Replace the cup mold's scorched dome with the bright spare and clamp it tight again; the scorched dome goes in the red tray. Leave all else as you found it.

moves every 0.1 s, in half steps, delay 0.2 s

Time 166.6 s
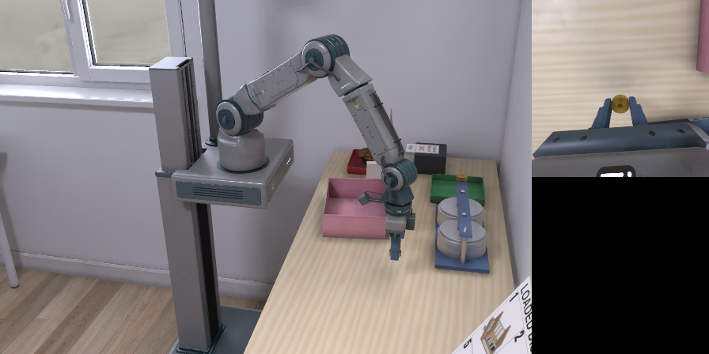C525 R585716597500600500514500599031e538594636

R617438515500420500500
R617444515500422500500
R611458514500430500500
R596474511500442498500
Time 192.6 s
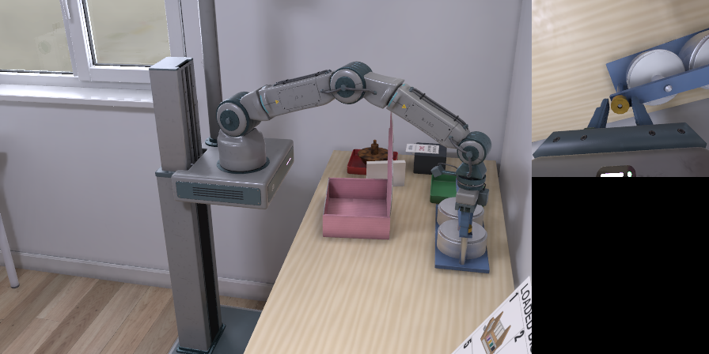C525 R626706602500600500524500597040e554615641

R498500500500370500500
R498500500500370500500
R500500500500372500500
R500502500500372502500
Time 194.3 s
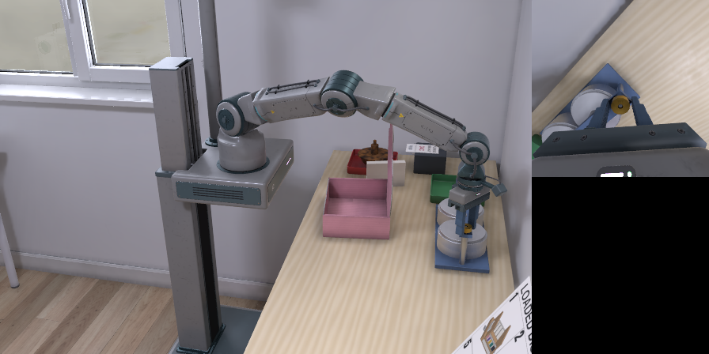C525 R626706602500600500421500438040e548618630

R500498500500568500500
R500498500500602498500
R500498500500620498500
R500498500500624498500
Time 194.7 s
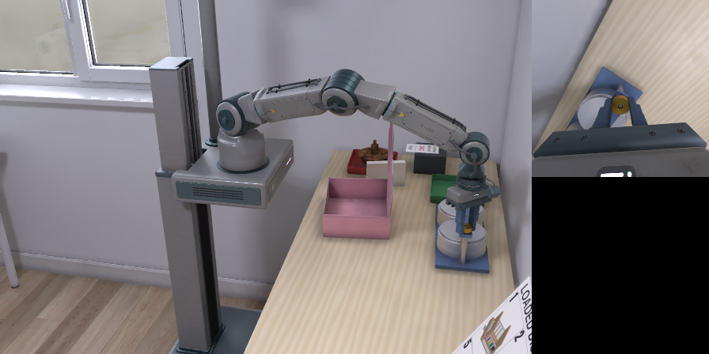C525 R626706602500600500403500477029e549617632

R500498500500624498500
R500498500500624498500
R500498500500624498500
R500498500498624498500
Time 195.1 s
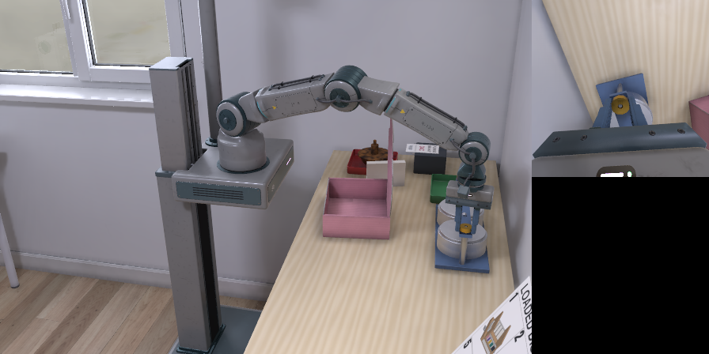C525 R626707602500600501418499558029e551616636

R500496500498626498500
R500496500500626498500
R500496500498624498500
R500496502498624498500
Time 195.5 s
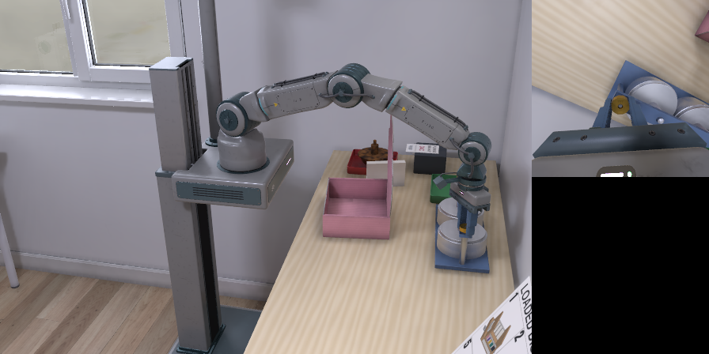C525 R626707602500600501491499600029e554615640

R500496502498626498500
R500496502500626498500
R500496502500626498500
R500496502500626498500
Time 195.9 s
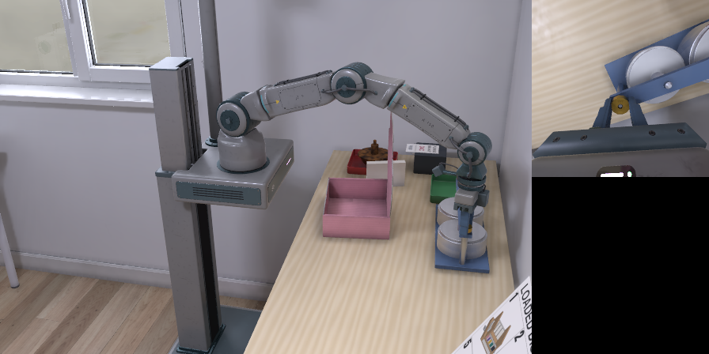C525 R626707602500600500569500572029e556615645

R500496502500626498500
R500496502500628498500
R500496502500628498500
R500496502500628498500
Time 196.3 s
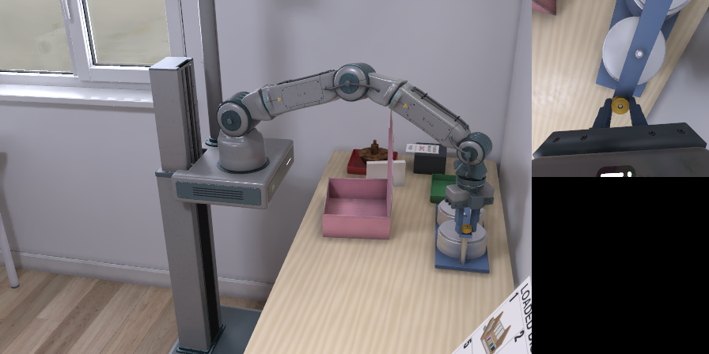C525 R626707602500600500600500497029e558616649

R500496502500630498500
R500496500500630498500
R498496498500628498500
R498498500500618498500
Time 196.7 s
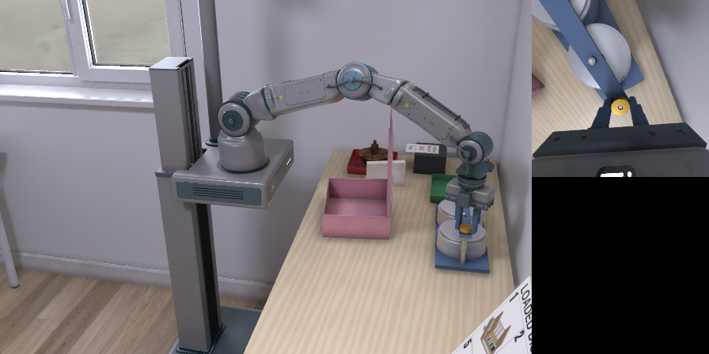C525 R626706603500600500562500422030e561618653

R498498500500580498500
R498500502500536500500
hold
R498500502500502500500
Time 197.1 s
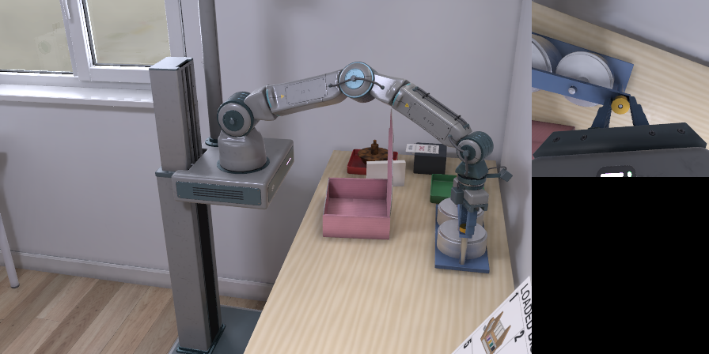C525 R626706602500600500511500401031e562619655

hold
hold
R498500502500512500500
R498500502500524500500
R498500502500530500500
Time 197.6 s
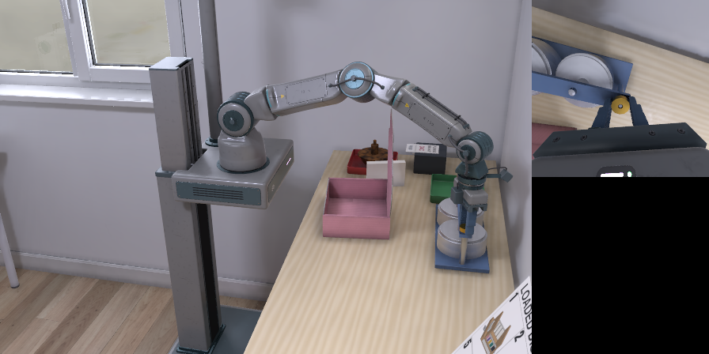C525 R626706602500600500510500401031e562619655

R498500502500528500500
R498500502500518500500
hold
hold
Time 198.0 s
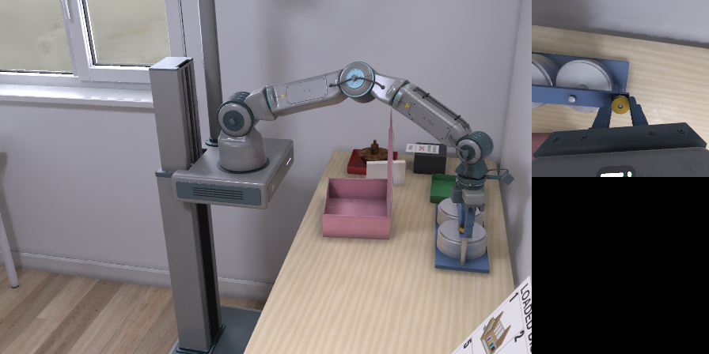C525 R626706602500600500490500400030e562619656

R498500502500498500518
hold
hold
hold
hold
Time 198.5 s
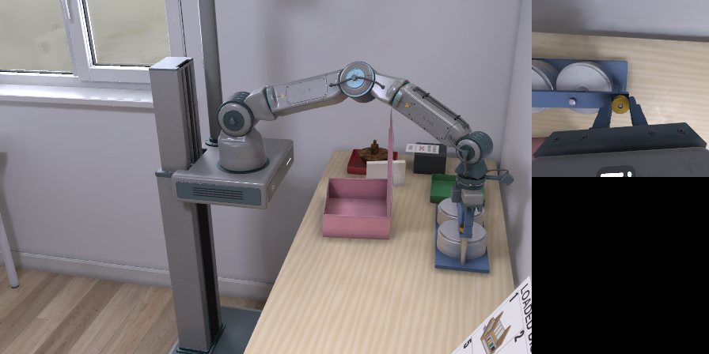C525 R626706602500600500488500401029e562619656

hold
hold
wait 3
R500500498
hold
